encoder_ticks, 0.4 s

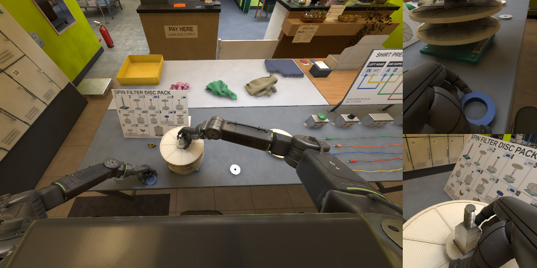R joints 52 26 -80 97 59 -36 44, 446 88 193, -32 48 -82, 82 57 0, 32, tips 13 9 105, 12 68 105, 5 38 53, -9 36 47, -18 35 43. L joints 19 56 -65 72 133 -46 -68, 328 265 11, -42 -40 -82, -70 72 0, 32, tips 14 -8 105, 13 -69 105, 5 -37 62, -9 -34 55, -18 -33 50. Torso joints 903. Base. Head -1 56. Camera 125 0 741, 56 -1 -83, -2 -100 0
2635,2349,1133,3150,2717,1635,2553,32,13,9,105,12,68,105,5,38,53,-9,36,47,-18,35,43,2263,2685,1313,2869,3566,1519,1274,32,14,-8,105,13,-69,105,5,-37,62,-9,-34,55,-18,-33,50,903,0,0,2048,2038,2685

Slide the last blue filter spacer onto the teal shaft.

2634,2348,1133,3147,2716,1637,2552,17,14,26,102,14,51,103,5,38,53,-9,35,48,-18,35,43,2262,2684,1313,2868,3566,1519,1273,14,14,-28,102,14,-50,102,5,-37,57,-9,-34,51,-17,-34,47,903,0,0,2048,2037,2685
